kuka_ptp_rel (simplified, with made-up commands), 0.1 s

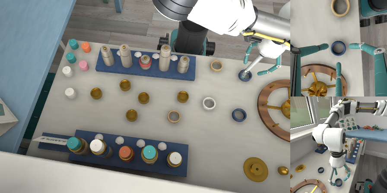R joints 103 -8 -110 93 -84 69 140, 348 206 52, -1 -1 -100, -75 66 0, 64, tips 0 -38 200, 33 20 200, -33 19 199. Torso joints 261. Base. Camera 812 -128 779, -38 -8 -92, -14 99 -3

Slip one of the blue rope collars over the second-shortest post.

PTP_REL {A1 -0.05, A2 -0.08, A3 -0.04, A4 -0.10, A5 -0.01, A6 -0.03, A7 0.00}
